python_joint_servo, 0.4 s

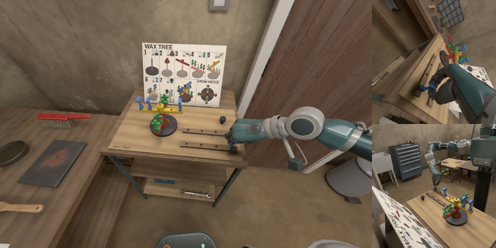R joints 61 90 -68 130 102 -42 -56, 414 -220 938, 38 -2 -93, 17 98 5, 10, tips 15 35 124, 23 60 125, 6 59 125, -10 40 66, -21 39 59. Torso joints 657. Camera 130 -11 1376, 66 -5 -75, -8 -100 0
arm.servo_j([1.060, 1.577, -1.192, 2.262, 1.774, -0.729, -0.973])
arm.gripper.move(0.010)
arm.move_thumb(0.015, 0.035, 0.124)
arm.move_index(0.023, 0.060, 0.125)
arm.move_middle(0.006, 0.059, 0.125)
arm.move_ring(-0.010, 0.040, 0.066)
arm.move_little(-0.021, 0.039, 0.059)
torso.move(0.657)

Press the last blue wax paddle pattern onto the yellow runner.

arm.servo_j([1.066, 1.579, -1.185, 2.263, 1.781, -0.738, -0.971])
arm.gripper.move(0.000)
arm.move_thumb(0.017, 0.055, 0.117)
arm.move_index(0.022, 0.050, 0.122)
arm.move_middle(0.005, 0.049, 0.121)
arm.move_ring(-0.010, 0.040, 0.061)
arm.move_little(-0.020, 0.039, 0.055)
